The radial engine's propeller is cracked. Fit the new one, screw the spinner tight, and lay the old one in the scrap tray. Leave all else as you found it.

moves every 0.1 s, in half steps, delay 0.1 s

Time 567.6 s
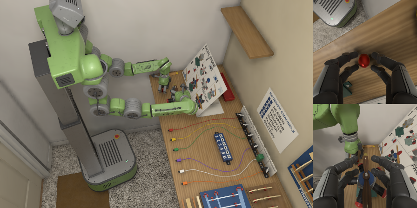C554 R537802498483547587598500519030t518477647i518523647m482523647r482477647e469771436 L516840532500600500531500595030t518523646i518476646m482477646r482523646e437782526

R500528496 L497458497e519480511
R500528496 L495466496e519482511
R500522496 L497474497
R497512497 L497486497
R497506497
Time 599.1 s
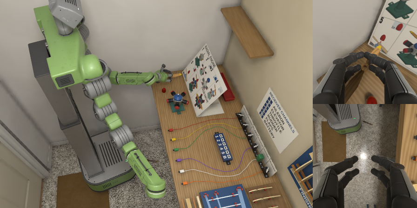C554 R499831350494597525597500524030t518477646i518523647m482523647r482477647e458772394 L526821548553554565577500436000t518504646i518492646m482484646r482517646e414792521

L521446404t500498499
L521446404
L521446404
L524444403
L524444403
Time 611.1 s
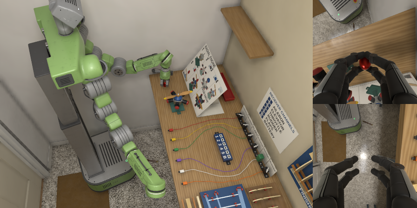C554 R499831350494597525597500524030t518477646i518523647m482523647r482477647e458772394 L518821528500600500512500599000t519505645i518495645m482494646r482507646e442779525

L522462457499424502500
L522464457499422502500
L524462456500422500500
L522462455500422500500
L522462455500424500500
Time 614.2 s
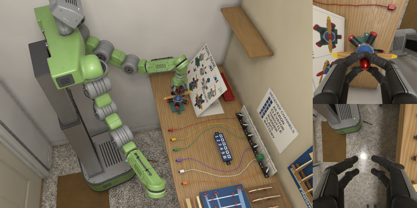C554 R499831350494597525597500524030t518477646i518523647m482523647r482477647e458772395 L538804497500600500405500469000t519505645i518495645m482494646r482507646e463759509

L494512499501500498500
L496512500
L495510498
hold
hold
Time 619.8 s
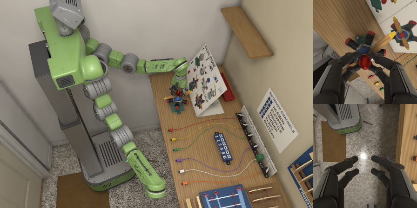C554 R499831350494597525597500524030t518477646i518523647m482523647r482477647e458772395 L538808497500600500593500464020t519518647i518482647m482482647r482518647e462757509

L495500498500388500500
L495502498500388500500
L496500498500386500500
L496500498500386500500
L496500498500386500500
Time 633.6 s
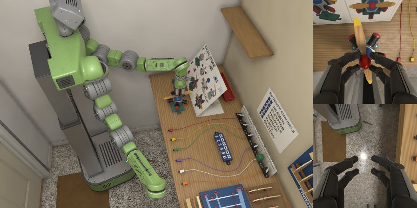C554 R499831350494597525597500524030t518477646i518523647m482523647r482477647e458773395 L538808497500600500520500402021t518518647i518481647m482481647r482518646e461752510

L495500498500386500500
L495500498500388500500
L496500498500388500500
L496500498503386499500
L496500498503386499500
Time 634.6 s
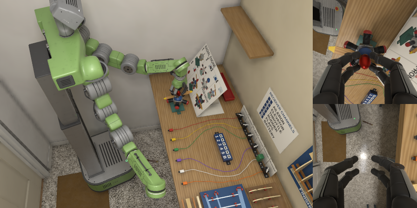C554 R499831350494597525597500524030t518477646i518523647m482523647r482477647e458773395 L538808497500600500576500565021t518518647i518481647m482481647r482518646e462758509

L495500498500388500500
L495500498502386501500
L496500500502386501500
L496498498501388498500
L495500498501388498500
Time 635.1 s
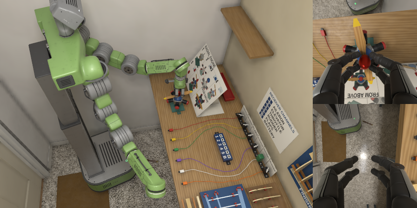C554 R499831350494597525597500524030t518477646i518523647m482523647r482477647e458773395 L538808497499600500482500598021t518518647i518481647m482481647r482518646e462759509

L495502498500386500500
L495500498500386500500
L496500500500386500500t500495500i500505500m500505500r500495500
L495500498500388500500
L496498498500412500500t500495500i500505500m500505500r500495500
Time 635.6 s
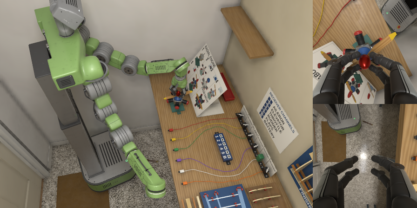C554 R499831350494597525597500524030t518477646i518523647m482523647r482477647e458773395 L538808497499600500406499534019t518517647i518482647m482482647r482517647e462760509

L495500498500456500500t500495500i500505500m500505500r500495500
L494500499501512498500t500495500i500505500m500505500r500495500
L494500499501566498500t500501500i500505500m500506500r500495500
L496500498502596501500t500502500i500505500m500500499r500495500
L496500498502606501500t500498499i500503499m500502499r500498499
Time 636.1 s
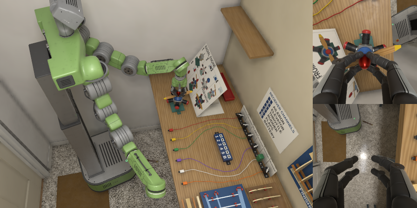C554 R499831350494597525597500524030t518477646i518523647m482523647r482477647e458773395 L538808497500600500401500517006t519511647i518489647m482489647r482510647e462761509

L495500498500608500500t500492498i500509496m500508497r500492497
L495502498500608500500t500488496i500515493m500515494r500486493
L495500498502608501500t500488495i500519491m500517492r500482491
L495500498502608501500m500514493r500486492
L495498498500608500500t499491496m500514493r500485493
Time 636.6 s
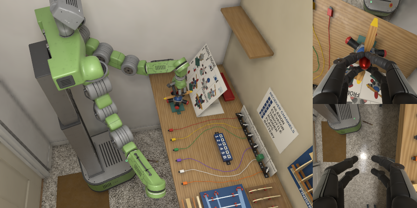C554 R499831350494597525597500524030t518477646i518523647m482523647r482477647e458773395 L538808497500600500468500595000t519506645i518493646m482494645r482506645e462759509

L494498499500608500500
L494498499500608500500
L495498498502608501500
L495498498502608501500
L495498498500608500500
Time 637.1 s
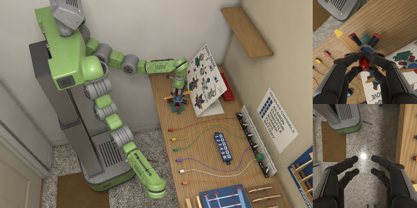C554 R499831350494597525597500524030t518477646i518523647m482523647r482477647e458773395 L538808497500600500553500585000t519506645i518493646m482494645r482506646e462758509

L494498499500596500500
L496498500500574500500
L496498498500558500500
L496498500500554500500
L494498499500552500500t499492496i500513494m500512495r500488494
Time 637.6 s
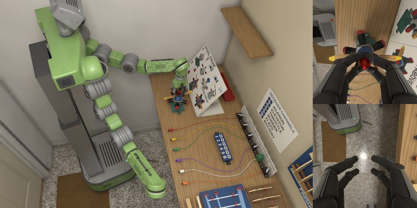C554 R499831350494597525597500524030t518477646i518523647m482523647r482477647e458773395 L538808497499600500597501523000t519506645i518493646m482494645r482506646e462756509

L496498498501552498500t499494497i500511495m500510496r500489495
L496498498501552498500t499492497i500513494m500511495r500488494
L494498499502552501500t499494497i500511495m500510495r500489495
L496498498502552501500t499493497i500513494m500510495r500488495
L496498498500554500500t499492496i500515493m500511494r500486493
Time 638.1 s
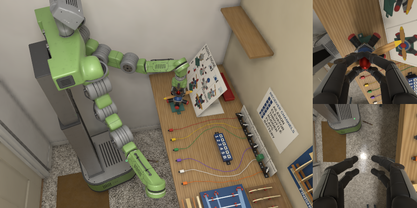C554 R499831350494597525597500524030t518477646i518523647m482523647r482477647e458773395 L538808497499600500597501476000t520505645i518493646m482497645r482506645e461755509

L496498500500554500500t499492496r500485493
L496498500500552500500i500516492m500511494
L496498498500544500500
L498498499501532498500
L498496499501524498500
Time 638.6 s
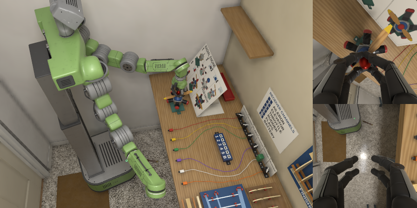C554 R499831350494597525597500524030t518477646i518523647m482523647r482477647e458773395 L538809497499600500576501436000t521502644i518492646m482500644r482506646e461754509

L498496499500520500500
L498496499500518500500
L498496499500518500500
L498496499500518500500
L498496499500518500500
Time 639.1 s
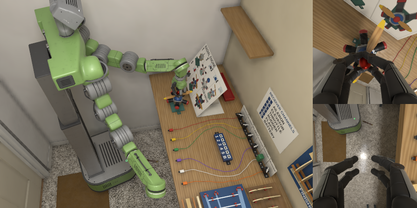C554 R499831350494597525597500524030t518477646i518523647m482523647r482477647e458773395 L538809497499600500562501422000t521499643i518491647m482501643r482508647e461753509

L498498499500518500500
L499498497501518498500r500481491
L499498497501518498500t497497499i500520491m500508496
L499498497500520500500e510496511
L499498497500528500500
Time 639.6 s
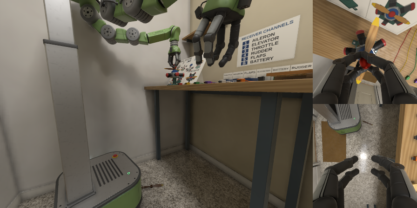C508 R539481334488597523588500548030t518477646i518523647m482523647r482477647e488423366 L540459486500600500571500430000t521498642i518489647m482501643r482510648e462403478

L500498497500540500500i500522490m500509495r500479490
L500500497500542500500
L500502497500532500500t497499500m500508496
L500502497502524501500
L501504496502520501500r500477489
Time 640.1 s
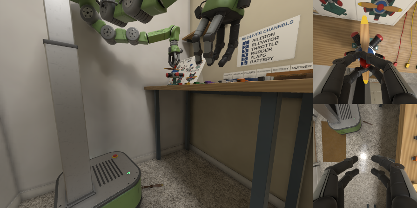C508 R539481334488597523588500548030t518477646i518523647m482523647r482477647e488423366 L539458486500600500549500413000t521495641i518488648m482503642r482512648e462403478

L501504496499520502500
L500506497499520502500
L500506497500526500500
L499506494500538500500
L498506496502550501500
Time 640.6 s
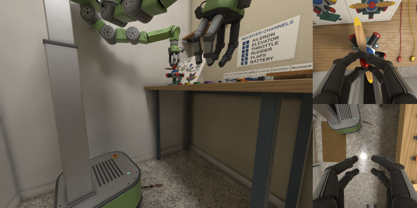C508 R539481334488597523588500548030t518477646i518523647m482523647r482477647e488423366 L540458486500600500531500405000t521495641i518489648m482503643r482510648e462402478

L500506497500554503500
L500506497499554502500m500507496
L500506497500554500500i500522490
L498506496500542500500
L498506496500522500500t498499500
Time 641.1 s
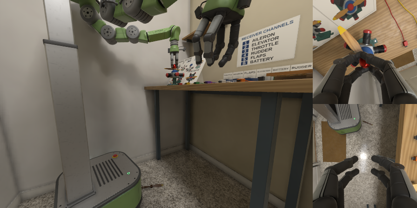C508 R539481334488597523588500548030t518477646i518523647m482523647r482477647e488423366 L540458486500600500485500401000t520495641i518489648m482505642r482512648e462399478

hold
hold
L498502496500500500500r500475489
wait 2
L498502496
L497500497
hold
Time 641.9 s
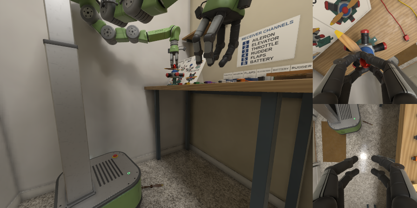C508 R539481334488597523588500548030t518477646i518523647m482523647r482477647e488423366 L540458486500600500476500403000t520495641i518488649m482504642r482513649e462399479

Lm500506497
Lt498500499i500523489r500476489
Lt499501499i500522489m500505497
L497502495t499504500i500518491m500501498r500480491
L498504493500502500500t499513503i500506496m500490502r500492495
L499506494t499521504i500493499m500480504r500505498
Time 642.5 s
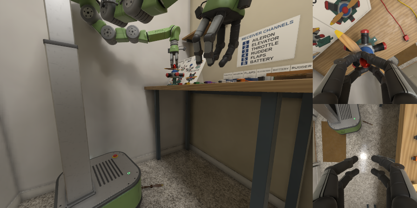C508 R539481334488597523588500548030t518477646i518523647m482523647r482477647e488423366 L540458486500600500477500403000t520498641i518490648m482503641r482512648e462399478

L498506496t499523505i500489500m500477505r500509499
Lt499521506i500490500m500477506
Lt499508503i500494500m500483504
Lt499500501i500499499m500495501r500501500
Lm500501500
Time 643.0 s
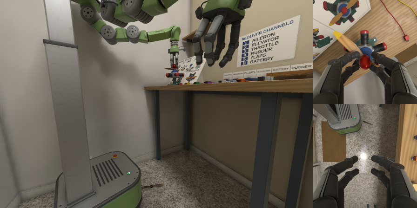C508 R540481334488597523588500548030t518477646i518523647m482523647r482477647e488423366 L540459486500600500476500403027t519522647i518480648m482478647r482520647e462399478

Lt500497500i500501500m500504500
Lt500498500i500501500r500499500
Lm500502500
hold
L498502496502472501500t500499500i500501500m500501500r500499500
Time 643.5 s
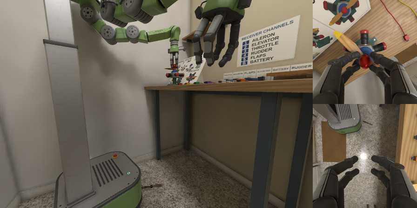C508 R539481334488597523588500548030t518477646i518523647m482523647r482477647e488423366 L540458486500600500476500403022t519519647i518481647m482481647r482519647e462399478

L497502497502428501500
L495500496501398498500
L495500496501388498500i500502500m500501500r500499500
L495502496500386500500t500495500i500506500m500505500r500494500
L497500497500386500500m500505500
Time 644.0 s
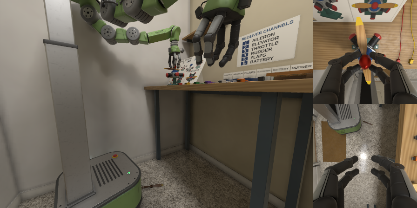C508 R539481334488597523588500548030t518477646i518523647m482523647r482477647e488423366 L540458486500600500549500413019t519518647i518482647m482482647r482518647e462402478

L497502497500416500500t500495500i500506500m500505500r500494500
L497500497500462500500t500495500i500506500m500505500r500494500
L495500496500506500500t500495500i500506500m500505500r500494500
L495498496500536500500t500495500i500506500m500506500r500499500
L495500496502550501500t500496498i500508496m500507497r500491496
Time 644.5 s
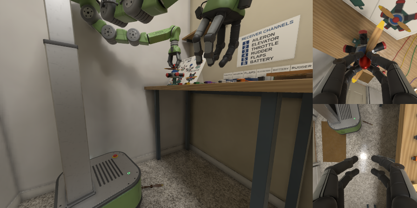C508 R539481334488597523588500548030t518477646i518523647m482523647r482477647e488423366 L540458486500600500580500440004t519510647i518490648m482489647r482511648e463404478

L497500497502554501500t500489494i500520489m500517491r500479489
L497500497500554500500t499486492i500524486m500520488r500473485
L497498497500554497500t499487493m500520489r500478488
L497496497501554498500t499488494i500521489m500519490r500479489
L498494496500556500500t499487493i500525486m500520488r500475486
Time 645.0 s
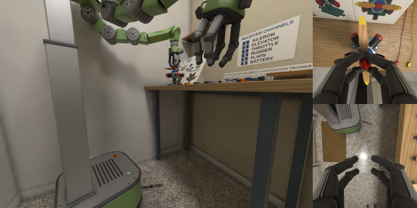C508 R539481334488597523588500548030t518477646i518523647m482523647r482477647e488423366 L540459486500600500538500407000t520502643i518495645m482499643r482507645e462402478

L498494496500556500500t498486492i500528483m500521487r500472483
L498494496500556500500t498487492i500530481m500521486r500470481
L498496493500556500500t498486492i500532481m500522486r500470481
L498496493500556500500i500532480r500469481
L498496493500542500500i500534479r500468480
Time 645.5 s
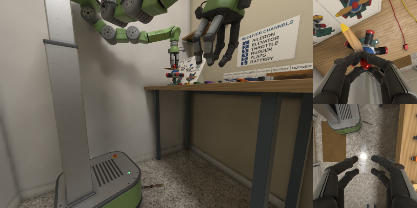C508 R539481334488597523588500548030t518477646i518523647m482523647r482477647e488423366 L540459487499600500494500400000t521498641i518491647m482501643r482508646e462400478

L498498493500522500500r500467480
Lm500522485r500466479
hold
L497500495
hold
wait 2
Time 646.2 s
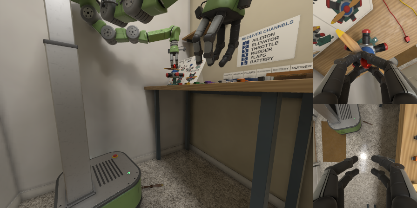C508 R539481334488597523588500548030t518477646i518523647m482523647r482477647e488423366 L540458487500600500479500402000t521497641i518491648m482500643r482509647e462399479

hold
L498500493t498491495i500533480m500519488r500469481
L498500490t498504500i500516490m500503496r500485491
Lt498521504i500493498m500482502r500508498
Lt498529505i500483500m500473504r500519501
L497500487t498531506m500470504r500523501
Lt498530506i500488501m500483502r500518500
Lt499509501m500495500r500506500
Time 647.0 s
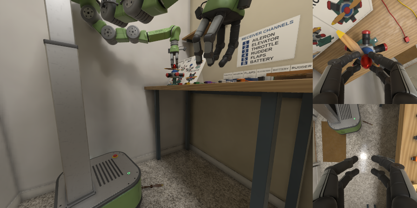C508 R539481334488597523588500548030t518477646i518523647m482523647r482477647e488423366 L540458486500600500479500402027t519521645i518478647m482478646r482523647e462399478

Lt499498500i500499499m500501500r500499500
Lt500494500m500502500r500496500
L496502499500492500500m500502500
L496502499500456500500t500498500
L497502497500416500500t500499500
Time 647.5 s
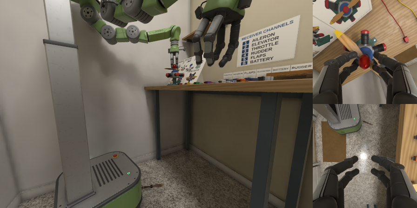C508 R539481334488597523588500548030t518477646i518523647m482523647r482477647e488423366 L540458486500600500481500402036t518527646i518474647m482473646r482527647e462399478

L497500495500396500500t500499500i500501500m500501500r500498500
L498500496500398500500
L504500501501434498500r500499500
L511500506
L512498504
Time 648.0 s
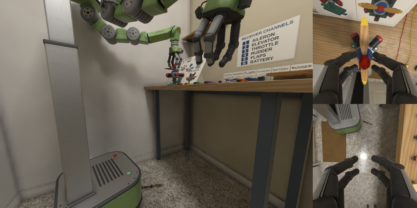C508 R539481334488597523588500548030t518477646i518523647m482523647r482477647e488423366 L541458486500600500555500416034t518525646i518475646m482475646r482525647e463402479

L510498503
L503500500500500500500
L497500497
hold
Lt500498500i500502500m500502500r500497500
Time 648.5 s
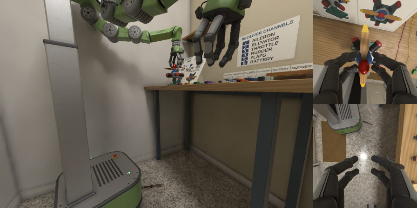C508 R539481334488597523588500548030t518477646i518523647m482523647r482477647e488423366 L544458488500600500556500417034t518525646i518475646m482475646r482525647e466399479

Lt500496500i500505500m500504500r500495500
Lt500496500r500495500
Lt500496500i500505500m500501500r500495500
Lt500496500i500505500m500499500r500495500
Lt500496500i500505500r500495500
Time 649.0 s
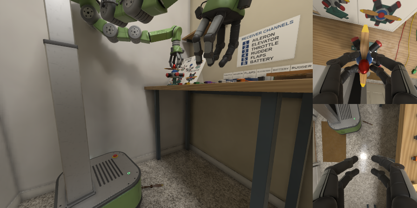C508 R539481334488597523588500548030t518477646i518523647m482523647r482477647e488423366 L544458488500600500556500417025t518521646i518480646m482477646r482520647e465399479

Lt500496500i500505500r500500499
Lt500496500i500505500r500501499
Lt500496500i500505500
Lt500496500i500505500
Lt500496500i500505500r500501500
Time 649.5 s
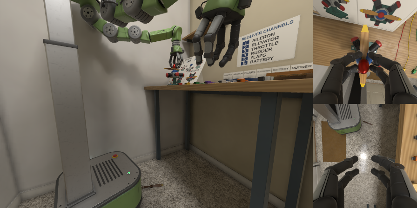C508 R539481334488597523588500548030t518477646i518523647m482523647r482477647e488423366 L544458488500600500556500417011t518514646i518487647m482475646r482519646e465399479

Lt500496500i500505500
Lt500496500i500505500
Lt500496500i500505500
Lt500496500
Lt500496500
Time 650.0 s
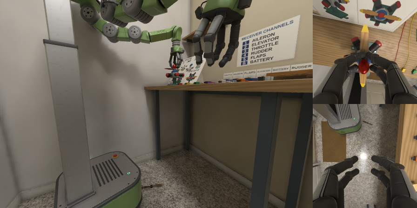C508 R539481334488597523588500548030t518477646i518523647m482523647r482477647e488423366 L544458488500600500556500417000t518508647i518494647m482475646r482520646e465399479

Lt500492496i500513493m500513496r500488496
Lt500498499i500502499m500502500r500499500
Li500502499m500499500
Lt500496498i500506497m500504499r500497499
Lt500496498i500507497r500496499
hold
Lt500496499
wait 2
Lt500497498
Li500506497
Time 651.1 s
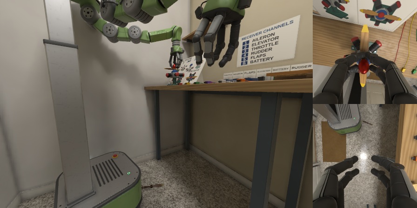C508 R539481334488597523588500548030t518477646i518523647m482523647r482477647e488423366 L544458488500600500556500417000t518507646i518494647m482477646r482519646e465399479

hold
hold
Li500505498
Lt500497499
hold
hold
hold
hold
hold
Li500504498
Lt500498498
hold
Lt500498499
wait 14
L496500499
hold
hold
hold
hold
hold
hold
hold
hold
hold
hold
hold
hold
Li500503498
hold
hold
Lt500498499
hold
hold
hold
hold
hold
hold
hold
hold
hold
L497500495500510500500
L497500495500518500500
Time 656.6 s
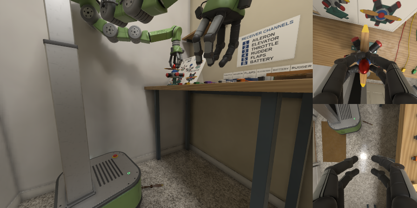C508 R539481334488597523588500548030t518477646i518523647m482523647r482477647e488423366 L544458488500600500555500417000t518507646i518494646m482477646r482519646e465399479

L497500495502522501500
L497500495502522501500
L497502495500522500500
L495502493500522500500
L495500493500522500500
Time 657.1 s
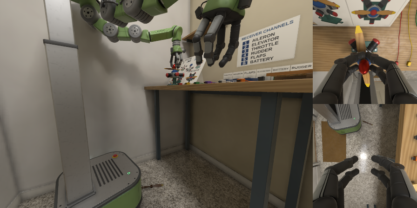C508 R539481334488597523588500548030t518477646i518523647m482523647r482477647e488423366 L544458487500600500538500408000t518507646i518494646m482477646r482519646e466398479

L495500493500522500500
L495500493500522500500
L495500493500522500500i500504499
L495500493500522500500
L495500493500522500500
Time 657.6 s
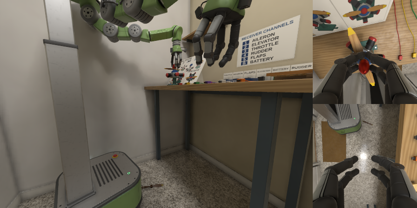C508 R539481334488597523588500548030t518477646i518523647m482523647r482477647e488423366 L544458486500600500519500402000t518507646i518494646m482478646r482519646e466397479

L497500495500520500500
L497500495500520500500
L495500493500522500500
L495500493501522498500
L494500495501522498500
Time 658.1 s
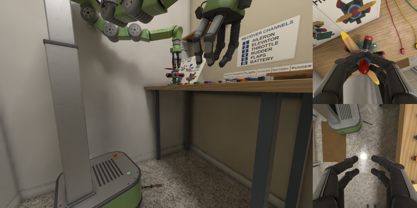C508 R539481334488597523588500548030t518477646i518523647m482523647r482477647e488423366 L544458485500600499499499400000t518507646i518494646m482477646r482519646e466396478

L494500495500522500500
L495500493502522501500
L495500493502522501500
L494500495500522500500
L494500495500522500500
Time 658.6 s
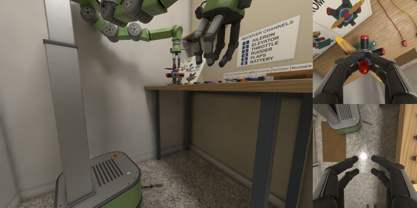C508 R539481334488597523588500548030t518477646i518523647m482523647r482477647e488423366 L544458485500600500479500402000t518507646i518494646m482477646r482519646e466395478

L495500493500522500500
L495500493500522500500
L495500493500522500500
L495500493500520500500
L495500493500512500500
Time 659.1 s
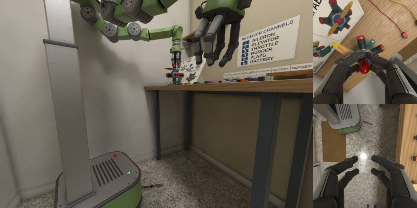C508 R539481334488597523588500548030t518477646i518523647m482523647r482477647e488423366 L544458484500600500460500408000t518507646i518494646m482478646r482519646e465395478

hold
hold
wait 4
L493498497
hold
L495500496
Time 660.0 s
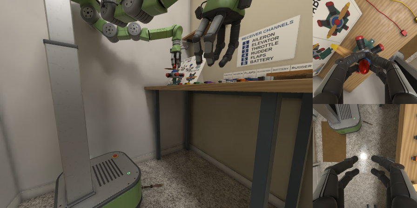C508 R539481334488597523588500548030t518477646i518523647m482523647r482477647e488423366 L543458484500600499457499410000t518507646i518494646m482477646r482519646e465395477

Lm500504499
hold
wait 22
Lt500502499i500499499m500502499r500499499
L495496496500494500500t500513501i500487501m500499500r500504500
L495492496500488500500t500521501i500477501m500496501r500508501
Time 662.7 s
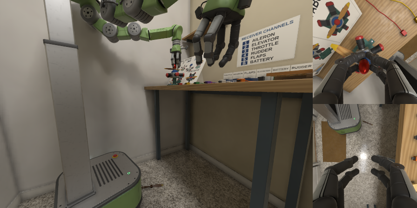C508 R539481334488597523588500548030t518477646i518523647m482523647r482477647e488423366 L543458484500600499457499410000t518508646i518494646m482477646r482519646e465395477

L495490496501486498500t500519501i500478501m500496501r500508501
L494492498503488500500t500510500i500486500m500496500r500506500
L494496498502492501500m500498500
Li500499500
Lt500499500
